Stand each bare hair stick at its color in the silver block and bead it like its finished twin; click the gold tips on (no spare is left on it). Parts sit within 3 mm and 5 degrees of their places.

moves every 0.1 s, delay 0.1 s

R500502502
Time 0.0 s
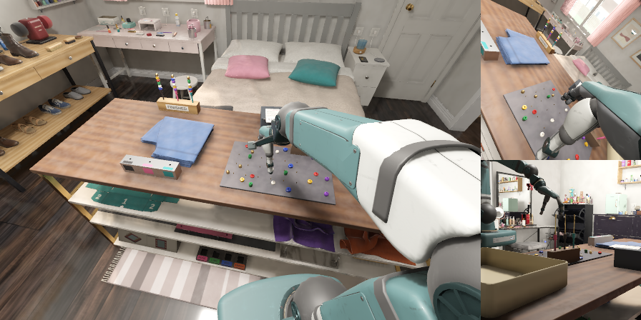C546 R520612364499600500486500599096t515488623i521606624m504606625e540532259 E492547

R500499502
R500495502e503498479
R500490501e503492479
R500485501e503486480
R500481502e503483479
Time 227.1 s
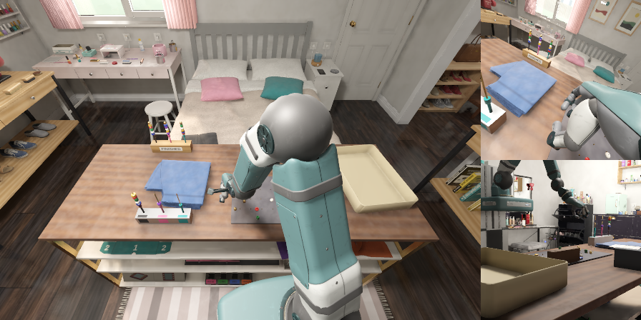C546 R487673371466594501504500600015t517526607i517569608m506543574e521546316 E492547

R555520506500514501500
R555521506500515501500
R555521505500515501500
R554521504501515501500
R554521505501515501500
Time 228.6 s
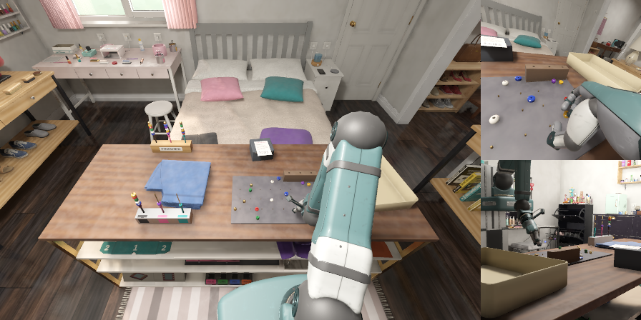C546 R569703376472591531575501566015t517526607i517569608m506543574e563571338 E492547

R511508503500505499500
R504505504
R499503503
hold
R494502504500501500500
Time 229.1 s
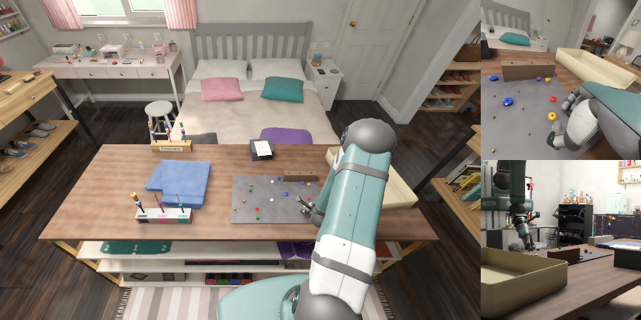C546 R575705376474591533578500562015t517526607i517569608m506543574e566573338 E492547

hold
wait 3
R493501504
R492501505
R492502505
hold
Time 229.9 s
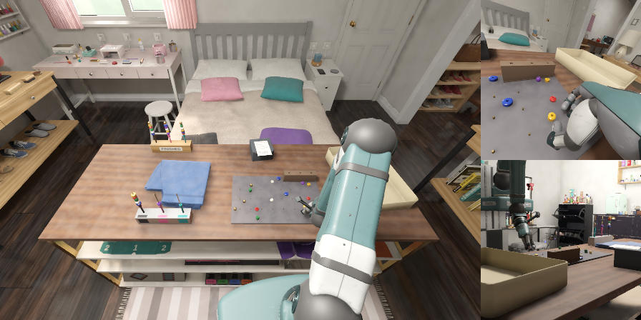C546 R575705377474590533578500562015t517526607i517569608m506543574e566573339 E492547

hold
R493502505
R492507512500499499500
R491513518500498499500
R492516515
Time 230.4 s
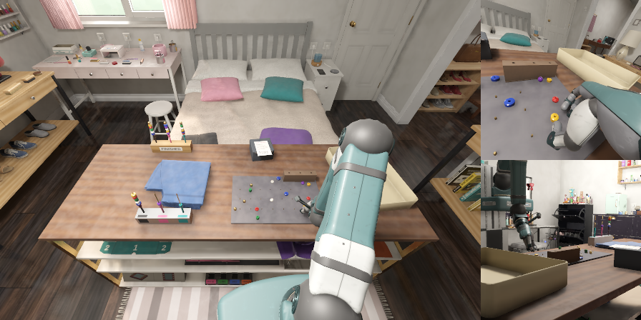C546 R575707379473590533578500563015t517526607i517569608m506543574e566574340 E492547

R493515508499500500500
R493511504
R494508504
hold
hold
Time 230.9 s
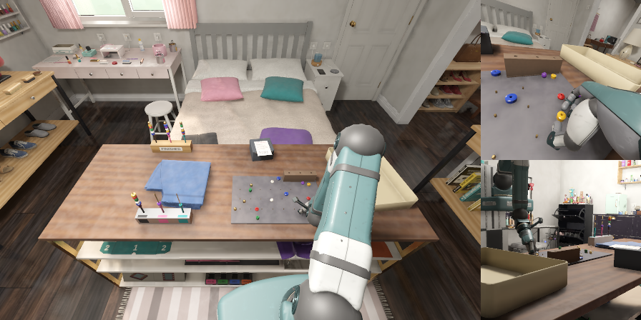C546 R574712381473591532577500564015t517525606i517569608m506543574e566580343 E492547

hold
hold
Rt500505500i500495500
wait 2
Ri500495500
Rt500502500i500495500
Rt500498500i501495500
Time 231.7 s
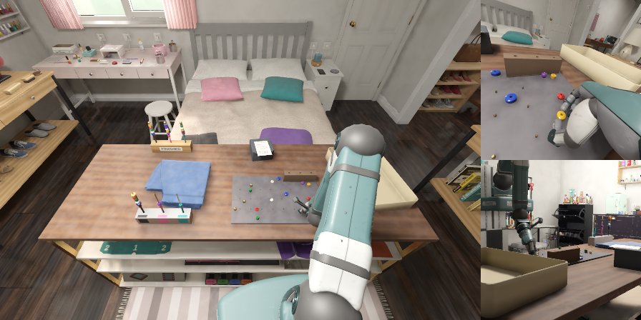C546 R574712381473591532577500564009t517530607i518564608m506543574e566580343 E492547

Rt500496500i501495500
Ri501495500
Ri501495500
Ri500495500
Ri500497500
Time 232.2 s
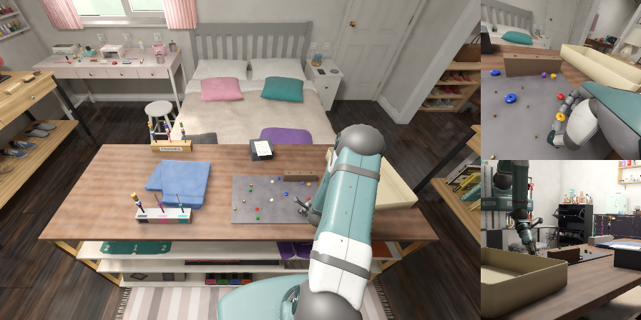C546 R574712381473591532577500564008t518527606i519556608m506543574e566580343 E492547

Rt500503499i500498498
Rt500507498i501496497m500500497
Rt500508497i501495496
Rt500505498i501495497m500500497
Rt500500499i501496498m500500497
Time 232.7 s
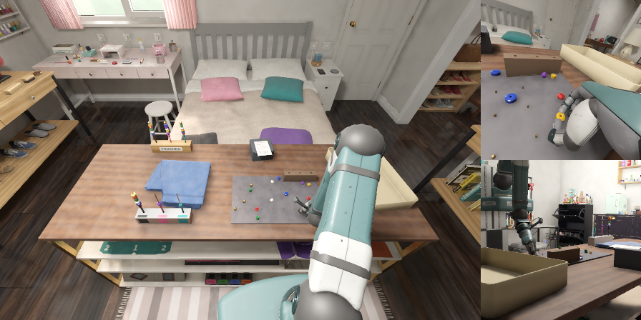C546 R574712381473591532577500564004t518531606i519556608m506543571e566580343 E492547

Ri501496498m500500497
Rm500500497
Rm500500497
R493494504m500500497
R493481504
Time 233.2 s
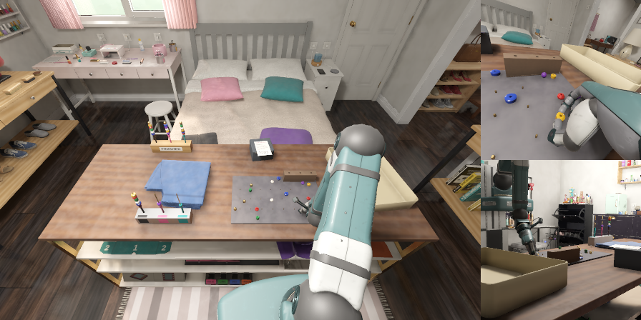C546 R574712381473591532577500564005t518529606i519556608m506543567e566579342 E492547

R484470503500498499500
R469466502500494499500
R456470501500491500500
R447477501500490500500i500496498m500501499
R443481500500488500500t500502499
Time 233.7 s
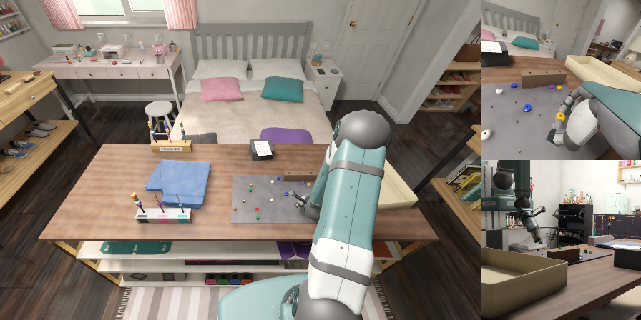C546 R562696380470591530570500571005t518529606i519556608m506543566e555563335 E492547

R442482500499487500500t500503499i501495497m500501498
R441482499499487500500t500504499i501494497
R442482499500487501500i501493496
R442483499500487501500t499504498
R443482499500486501500
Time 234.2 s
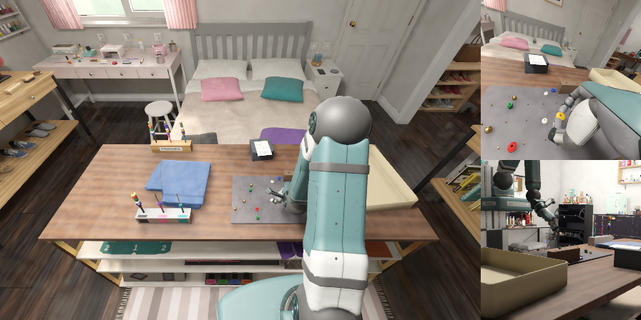C546 R534685378464591522552500586005t518531607i518556608m506545563e539553328 E492547

R443482499500486500500m500501499
R444482499500486500500
R445482499500487501500
R445482498499487501500
R446482498499487501500
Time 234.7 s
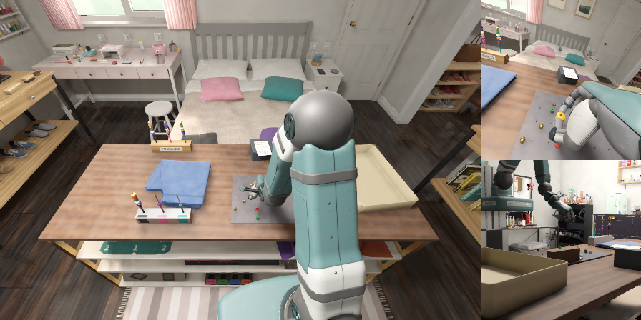C546 R506674376459591512529500596005t518531606i518557608m506546563e526546318 E492547

R446482499500487501500
R447485499500487501500
R447487499500487501500
R446489499500487501500
R446491499499488501500
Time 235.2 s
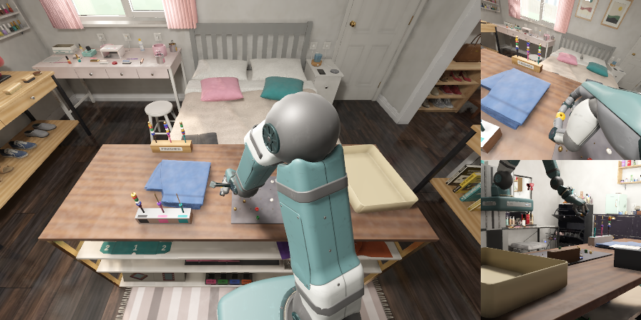C546 R479666374458591503508500600005t518531606i518557608m506546563e519544312 E492547

R447495500499489501500
R447498500500489501500
R447499500500489501500
R447500501500489501500
R449501502500490501500
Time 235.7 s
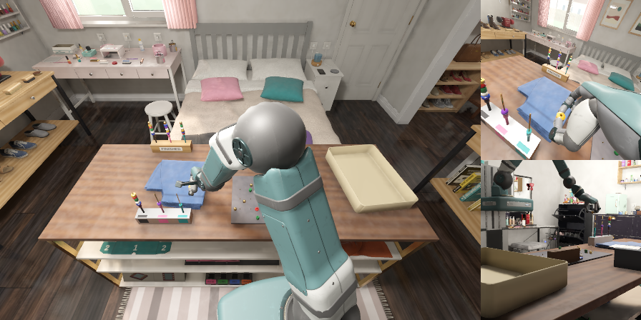C546 R446662371458591494485500599005t518531606i518557608m506546563e506548310 E492547

R451502502499491501500
R459502502499493501500
R470501504499495501500
R482501505500496501500t499501498i501493496
R492501506t499500498
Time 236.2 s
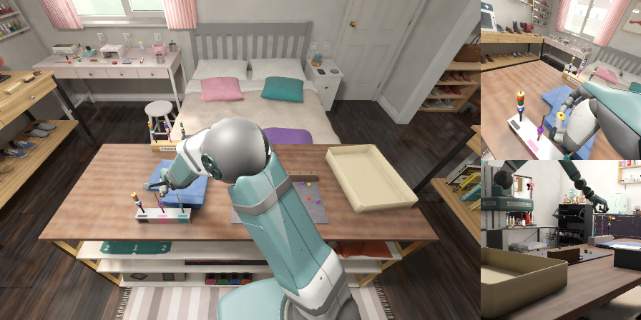C546 R422663369459591488473501596005t518531606i518557608m506546563e496554311 E492547

R499502507t499498499i501496497
Ri501495498m500499501
Ri501496498m500499502
R505501507
hold
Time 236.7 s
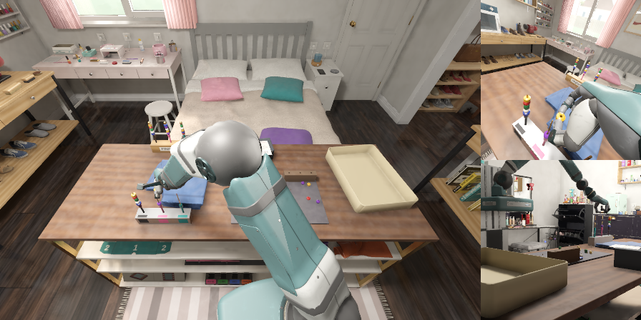C546 R420663369459590488472500596006t517528606i519555608m506545564e495555311 E492547

hold
hold
R505501508500499500500
R504502507501498501500
R503502507
R504502507501499501500
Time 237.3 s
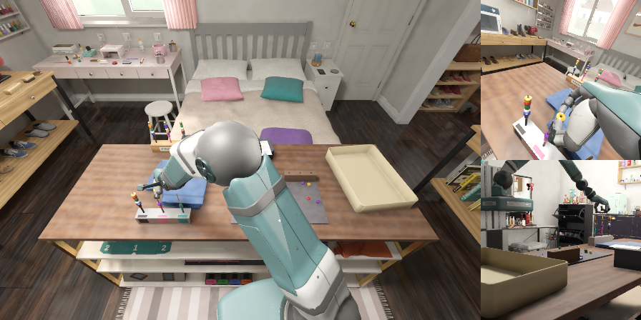C546 R419663368459590489471498596006t517528606i519555608m506545564e495555311 E492547

R504502508501499502500
hold
R504502507501499501500
R504502507501499501500
R504502507501499502500
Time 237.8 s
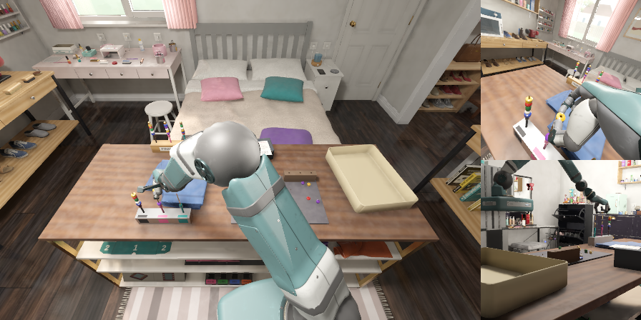C546 R418663368457590491470495595006t517528606i519555608m506545564e495555311 E492547

R504501507501499502500
R504502507
R504502508501499501500
R504502508501499502500
R504502507501499502500
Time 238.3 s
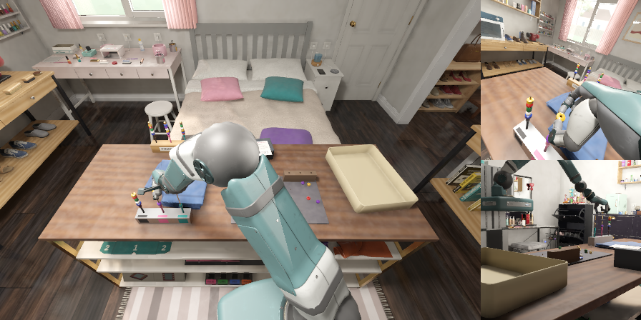C546 R418663368455589493469492595006t517528606i519555608m506545564e494555311 E492547

hold
R504502507501499501500
R504502508501499501500
R504502508501499501500
R504503507501499502500
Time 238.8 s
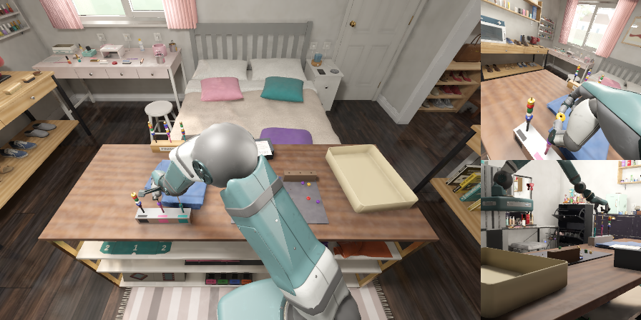C546 R417663368454588495469489594006t517528606i519555608m506545564e494556312 E492547

R504504507501499502500
R504505507
R504506508
R505506508
R505507508
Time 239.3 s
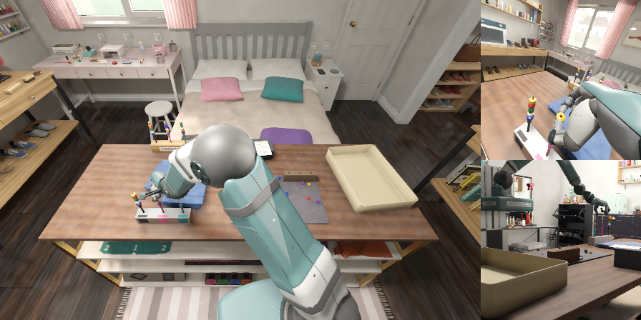C546 R416665368452588496468488594006t517528606i519555608m506545564e493557312 E492547

R506507508
R505507508
R505505508500499500500
hold
hold
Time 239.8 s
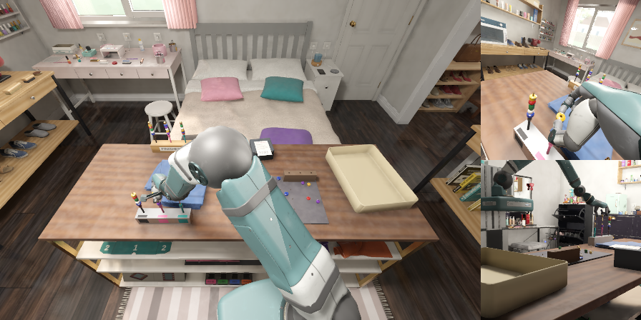C546 R416668368453588496468487594006t517528606i519555608m506545564e492558313 E492547

Rt501502499i500498499m500500501
R506503508
R506515507500498499500t501501499
R505527507500497498500i500498499m500500501
R504531508501497498500t499500500m500500502
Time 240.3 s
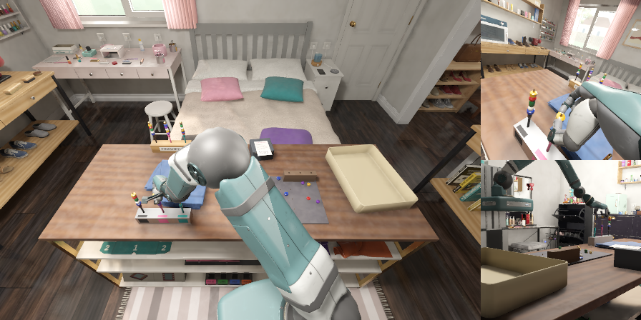C546 R416673368454589496466487593006t518529606i519556608m506544565e489562315 E492547

R505527508501497498500
R506516507
Rm500500501
hold
R505502508
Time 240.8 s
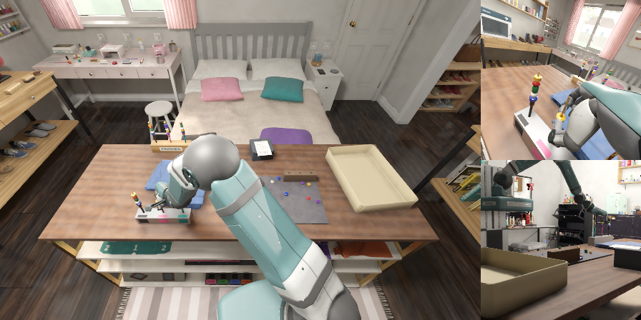C546 R416680368456590496464487592006t517528606i519556608m506544567e487566317 E492547

hold
hold
R506500508i500499500
R506496508t500499500i500501500
R506485508t500496501i500503500
R505473508t499494500i499505499
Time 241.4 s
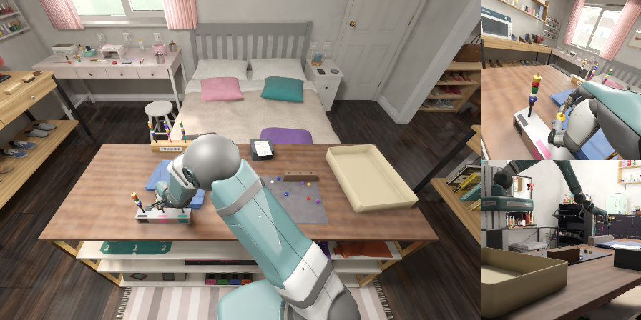C546 R417678368456590496464487592007t517528606i518557608m506544567e488564316 E492547

R507461508t499493500i498512499m500500502
R511455509499500500500t500499500i499509500
R526465515499502498500t501503500m500500502
R541481522499504496500m500499505
R550494526500504495500
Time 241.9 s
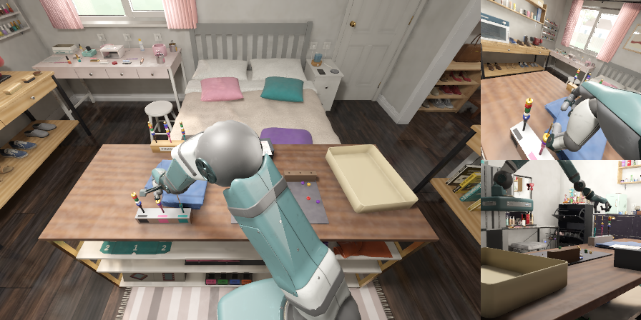C545 R423659370458591497467488593016t517524607i517567608m506544569e499551310 E492547

R553502526500505495500
R554509525500505495500
R553513526499505495500
R552517525499505495500m500500501
R552521524499505495500
